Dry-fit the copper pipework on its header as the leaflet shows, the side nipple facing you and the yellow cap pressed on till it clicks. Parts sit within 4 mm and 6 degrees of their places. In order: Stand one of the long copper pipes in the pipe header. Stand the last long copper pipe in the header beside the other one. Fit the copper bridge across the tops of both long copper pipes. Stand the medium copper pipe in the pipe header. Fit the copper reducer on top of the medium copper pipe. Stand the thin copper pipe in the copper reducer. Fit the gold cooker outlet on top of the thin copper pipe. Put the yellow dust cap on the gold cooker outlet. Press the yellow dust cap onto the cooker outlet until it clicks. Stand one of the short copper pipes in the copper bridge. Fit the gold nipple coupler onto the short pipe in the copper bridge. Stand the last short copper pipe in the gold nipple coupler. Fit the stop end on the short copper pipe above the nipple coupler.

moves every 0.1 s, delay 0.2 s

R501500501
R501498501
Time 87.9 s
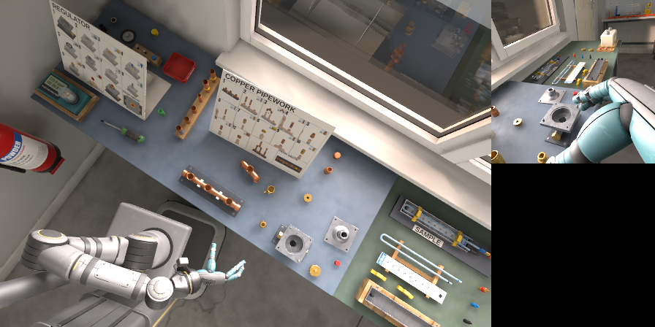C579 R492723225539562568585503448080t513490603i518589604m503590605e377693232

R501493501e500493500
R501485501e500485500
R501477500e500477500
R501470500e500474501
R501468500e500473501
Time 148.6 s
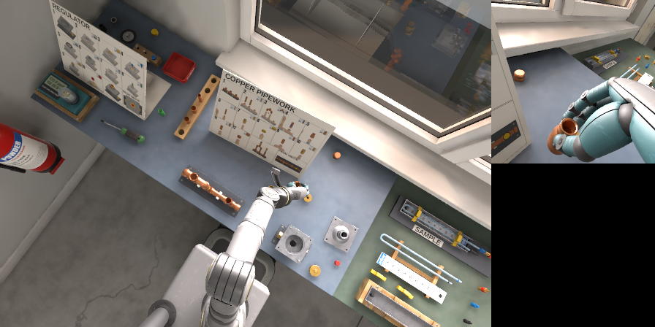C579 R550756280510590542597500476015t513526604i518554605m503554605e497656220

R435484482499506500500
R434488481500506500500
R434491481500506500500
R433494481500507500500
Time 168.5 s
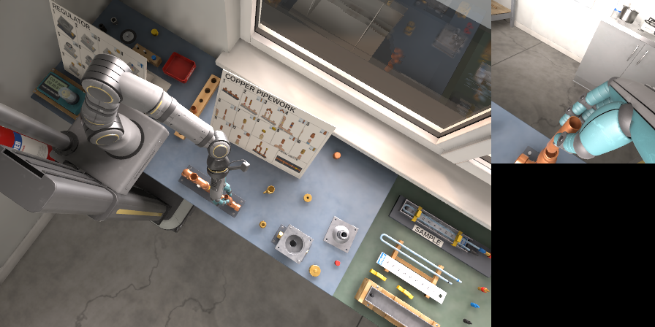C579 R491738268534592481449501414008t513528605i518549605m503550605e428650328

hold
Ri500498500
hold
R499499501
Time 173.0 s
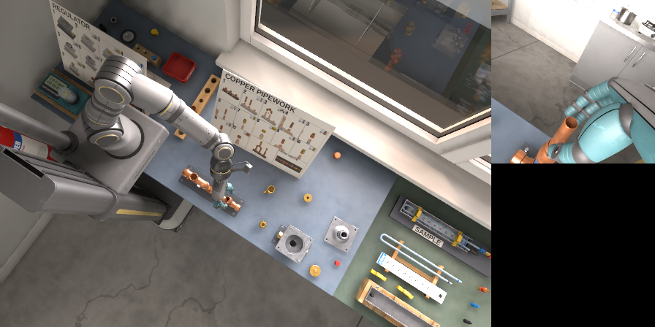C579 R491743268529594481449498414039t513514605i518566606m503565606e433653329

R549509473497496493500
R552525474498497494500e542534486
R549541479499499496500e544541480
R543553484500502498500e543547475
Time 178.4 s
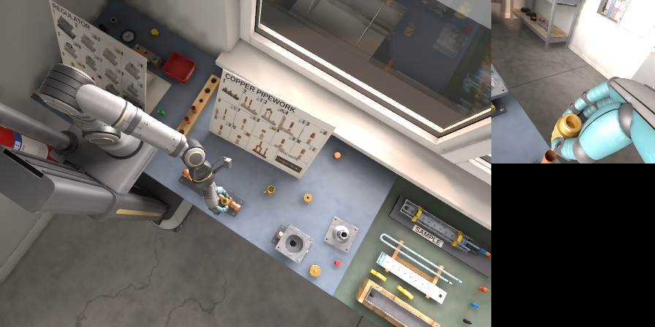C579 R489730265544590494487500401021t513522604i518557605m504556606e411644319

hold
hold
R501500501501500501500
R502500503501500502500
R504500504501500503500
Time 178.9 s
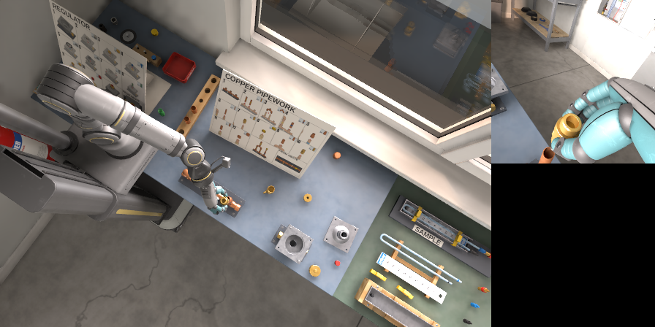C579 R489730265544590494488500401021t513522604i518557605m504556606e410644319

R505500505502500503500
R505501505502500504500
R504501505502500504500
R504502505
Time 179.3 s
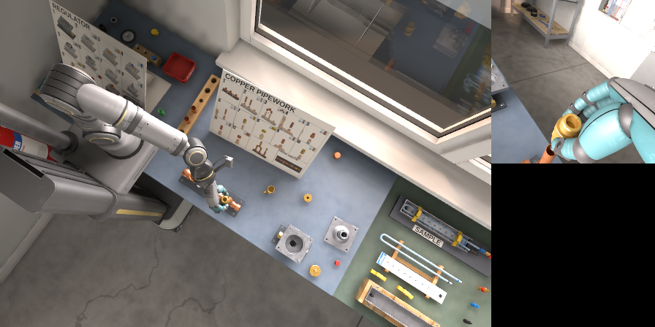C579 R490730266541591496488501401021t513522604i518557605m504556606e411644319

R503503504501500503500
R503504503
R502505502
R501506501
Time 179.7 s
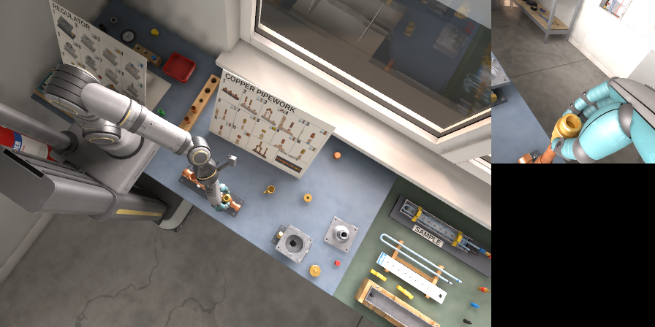C579 R491731268537593497488502401021t513522604i518557605m504556606e413645319

R500506501
R500507501
R500507501
R500507500
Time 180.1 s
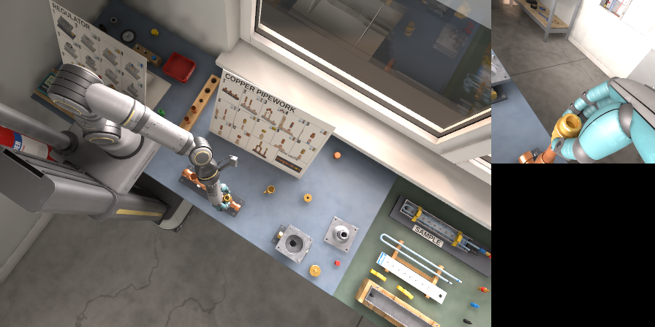C579 R491734268537593498487502401021t513522604i518557605m504556606e415645319

R500506500
R500506500
R501507501
R501506501t502506499m500496499
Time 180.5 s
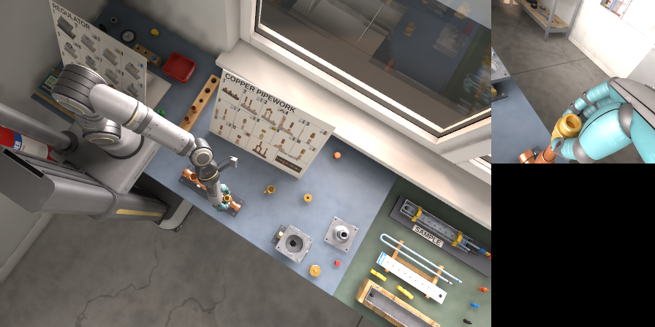C579 R491736268537593498487502401021t513522604i518557605m504556606e416646319

hold
hold
R500499501
hold
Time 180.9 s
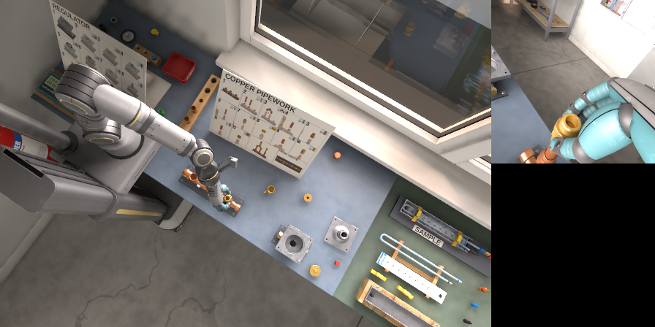C579 R491737268537593498487502401021t514522604i518556605m504555606e418646319

hold
hold
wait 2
R501500500t499505499i499498500m500498499
Rt500502500i500499500m500499500
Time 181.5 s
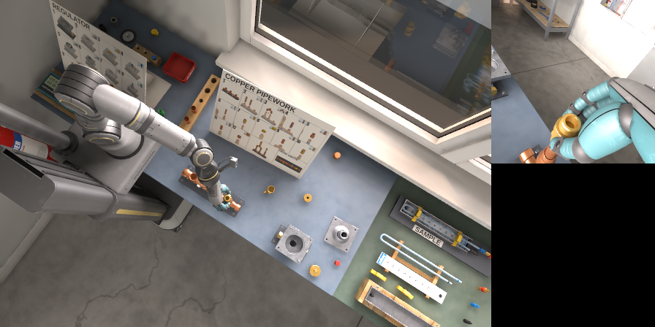C579 R491737268537593498487502401021t514522605i518556605m504555606e417646319

Rt500499500i500501500m500501500
Rt500499500m500501500
Rt500498500i500502500m500502500
Rt500498500i500503500m500503500
Rt500494500i500506500m500507500
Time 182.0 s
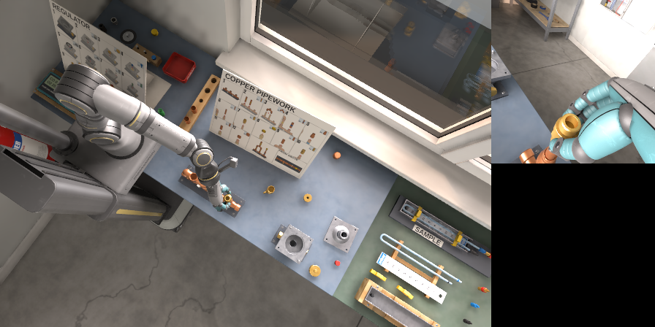C579 R491737268537593498487502401023t514520605i518557605m503556606e418646319

Rt499495500i500504500m500507500
Ri500503500
hold
R500498501i500501500
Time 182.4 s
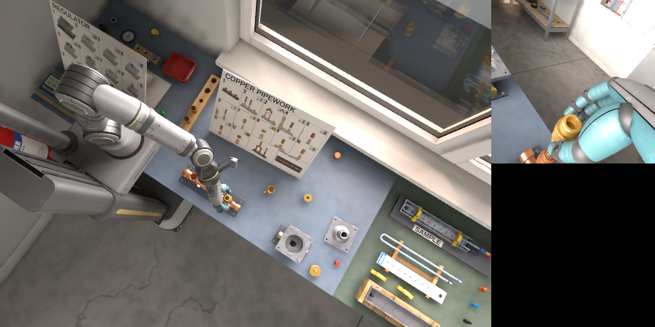C579 R491737268537593498487502401033t514516605i518562605m503562606e418646319

R498491501500499500500t499496500i500504500m500504500
R496481503500498500500
R496468509500493500500
R497459519500488500500
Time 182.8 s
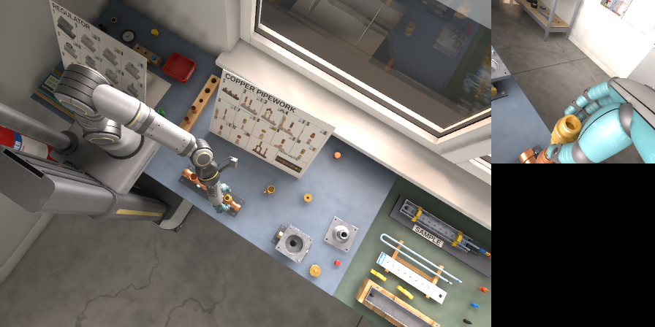C579 R491737268537593498488502401038t513514605i518564605m503565606e417646319

R500457533500482501500
R504461546500478501500
R509468557500476501500
R511475563500475501500
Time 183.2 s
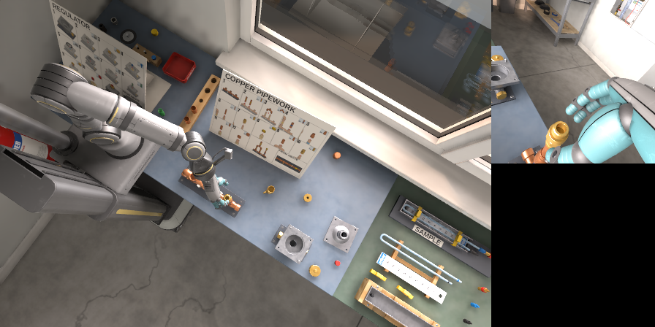C579 R490725273537593502499502400043t513511605i518567605m503568606e405643319

R512481567500475500500
R512485569500475500500
R512489571500475500500
R512492572500475501500
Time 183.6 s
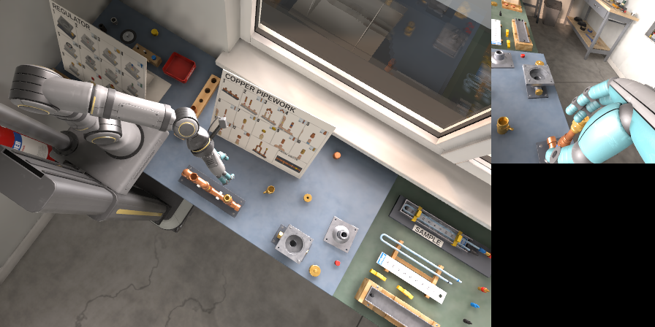C579 R493716292534593511526502403044t513511605i518567605m503568606e395643318

R511494572500475501500
R509496572500475500500
R506497572500475500500
R504499572500475500500
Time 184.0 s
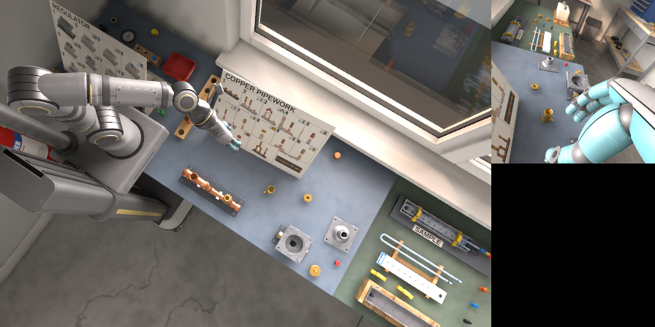C579 R497713316529594520552502415044t513511605i518567605m503568606e394643318

R501500572500475500500
R498501571500475500500
R493501570500475500500
R488502568500475500500
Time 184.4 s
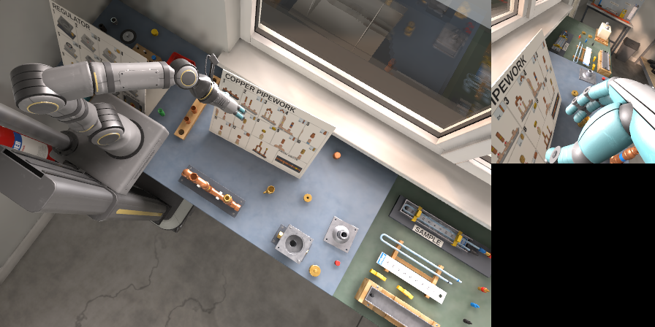C579 R498712340523594527574501433044t513511605i518567605m503568606e396643319

R482502566500474500500
R477503563500474500500
R471504561500475500500
R466506558500475500500
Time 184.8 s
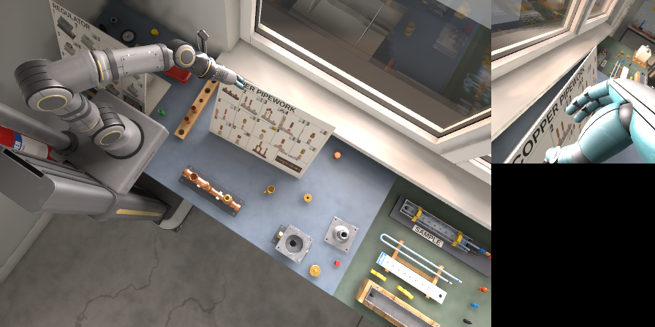C579 R495713362514594532590501456044t513511605i518567605m503568606e399643321

R460508556500475500500
R456511553500475501500
R453513551500475501500
R451516548500475500500
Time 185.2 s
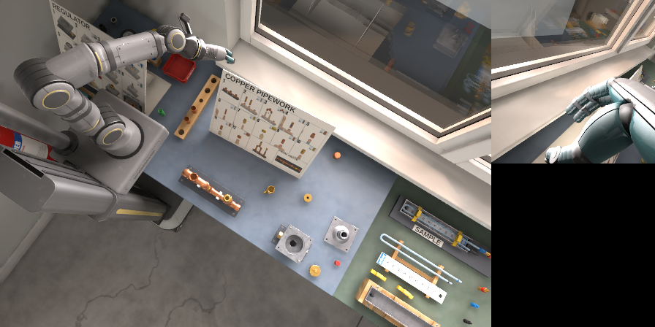C579 R484714382505594534599501483044t513511605i518567605m503568606e399643321

R449519545501474500500
R448521543501474500500
R449524541501475501500
R450527540500475501500
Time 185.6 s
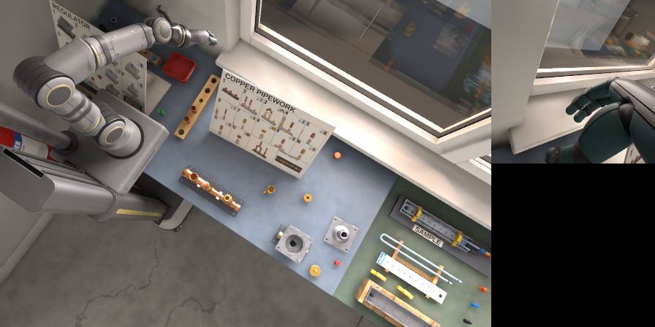C579 R466720400494594533599501516044t513511605i518567605m503568606e399643323

R452531538500475501500
R454534537501475500500
R457536536501475500500
R459538536501475501500
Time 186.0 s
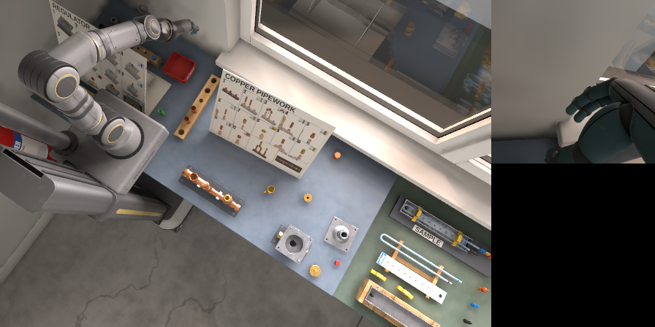C579 R451728412486594531592501540044t513511605i518567605m503568606e401643327

R462539536501475501500
R464541535501475501500
R467542534501474501500
R468544534501474501500e514523548
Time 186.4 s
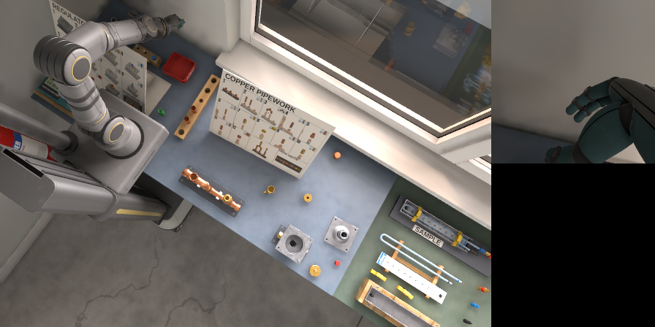C579 R437740424477594526577501564044t513511605i518567605m503568606e407646338

R470545533501475501500e515528548
R471546534501475501500
R473546533501475501500
R474547533501475501500
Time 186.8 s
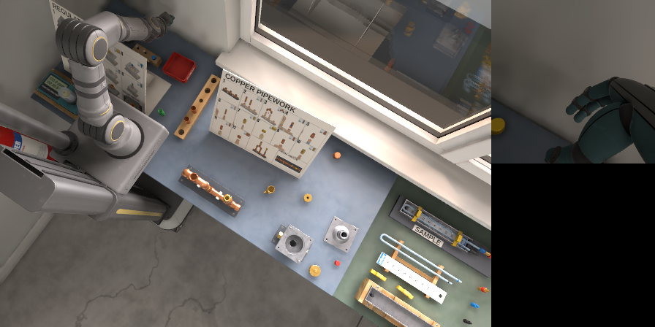C579 R426754435470593519555501583044t513511605i518567605m503568606e412653353

R476546532501476501500
R479544530501478501500
R484536525501483501500
R489528518501488500500
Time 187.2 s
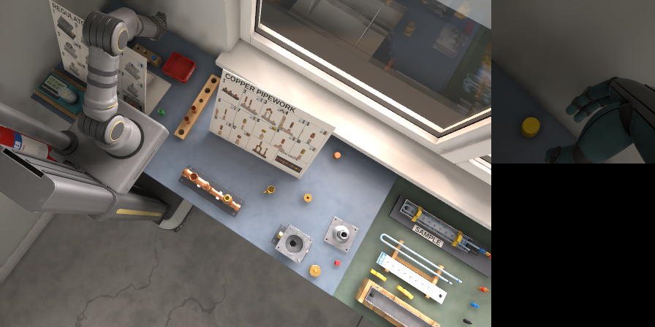C579 R416770446465593510529501596044t513511605i518567605m503568606e419666367

R494516511501493500500
hold
R500502502
hold
